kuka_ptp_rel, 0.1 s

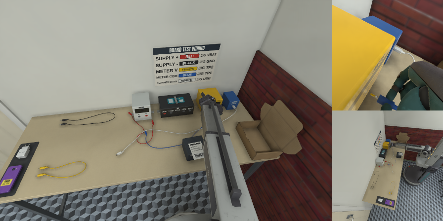R joints 6 78 201 -38 -59 95, 797 -166 35, 26 4 -96, 17 -99 0, 0, tips 18 37 104, 19 57 104, 7 32 70, -8 29 64, -17 31 56. Torso joints 688. Base. Head 0 46. Camera 35 171 849, 69 0 -72, 0 -100 0

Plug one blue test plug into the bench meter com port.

PTP_REL {A1 -0.07, A2 0.04, A3 2.4, A4 0.00, A5 -0.08, A6 0.04}
